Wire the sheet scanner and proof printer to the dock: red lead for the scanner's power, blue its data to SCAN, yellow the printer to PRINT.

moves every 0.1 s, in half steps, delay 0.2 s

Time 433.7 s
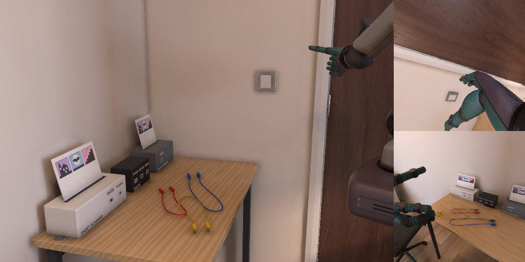C514 R602519574444490582575538555096t515488623i521606624m504606625r487607622l472604602e626467446

hold
Rm500498500
Ri498500500m500481499r500489501l500498501
Ri496500500m500456485r500458494l502476507
Ri495500500m502446462r502437467l506446496
Rm502461457r503451448l507440468
Ri498500500m502484470l505463455
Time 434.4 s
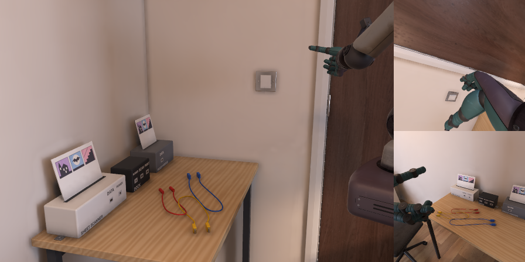C514 R602519574444490582575538555085t515488623i518605624m504571616r487575619l473588608e626467446

Rl501490466
Rm500499494l500500486
Rm500500496r500500498l500502495
Rm500500497r500501496l500501497 B503498502
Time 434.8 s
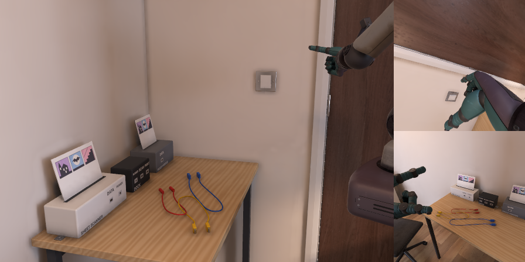C514 R602519574444490582575538555072t515488623i515605624m506544578r490539571l479538564e626467446

B509494508
Rr500500498 B519487516
R500502506r500500499 B529481523
B538475530
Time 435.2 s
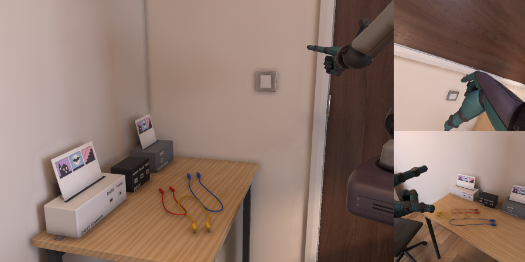C514 R600518575443489582574538556072t515488623i515606624m506544574r490540567l478539560e625467447

B545471536
B550467541
B554465544
B557464547
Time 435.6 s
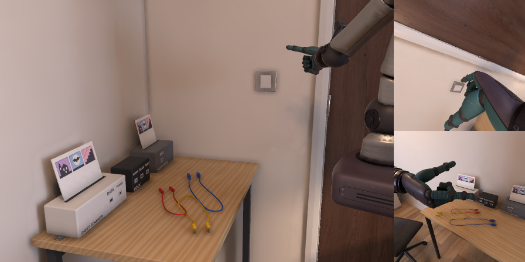C514 R584519591436490576568538563072t515488623i515606624m506544574r490540566l478539560e621466464

B559464548
B558464547
B555465544
B551467541
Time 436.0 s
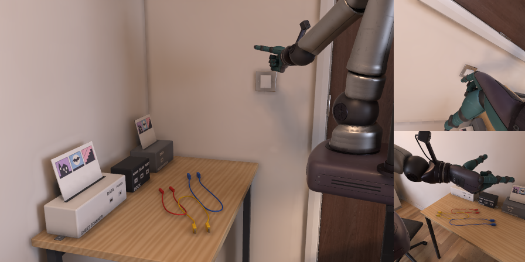C514 R557519611426490567559538571072t515488623i515606624m506544574r490540566l478539560e612467488

B545471537
B537476531
B529481524
B520487517
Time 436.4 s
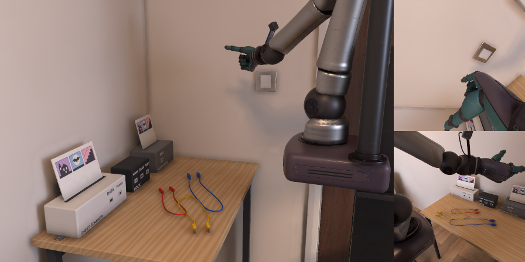C514 R532519625419490558551538577072t515488623i515606624m506544574r490540566l478539560e600467510

B510493509
hold
hold
hold
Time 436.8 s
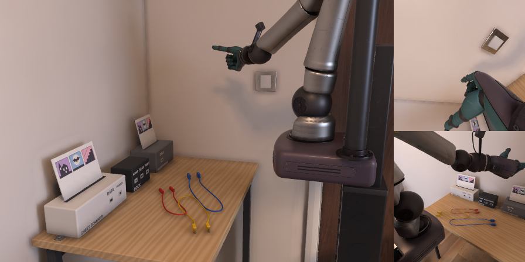C514 R523519628417490554547538580072t515488623i515606624m506544574r490540566l478539560e594467519

hold
hold
hold
hold
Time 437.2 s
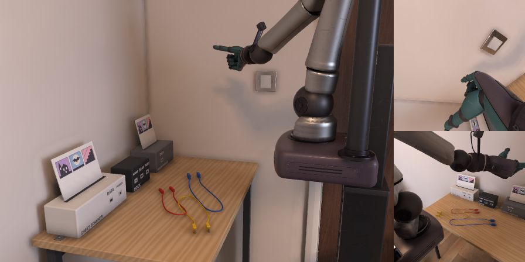C514 R523519628417490554547538580072t515488623i515606624m506544574r490540566l478539560e595467519

R493512494504504498500t500506502i500494502
R484526487507506495500t500512501i500489501
R465554473508510492500t500511501i500488501
R449576460507514491500t500510499i500489496
R437598448504514488500t500509494i500488488
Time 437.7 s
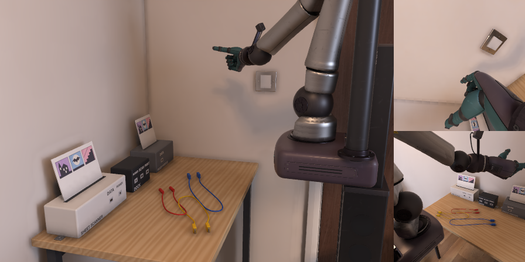C514 R522520627417489555549536579063t515494625i515599626m506544574r490540566l478539560e593466520

R431610438498514484500t500511488i501487483
R429618432492512480500t501511484i501490487
R427620428486510476500t501510488i501490494
R428618426480506472500t501512493i501490499
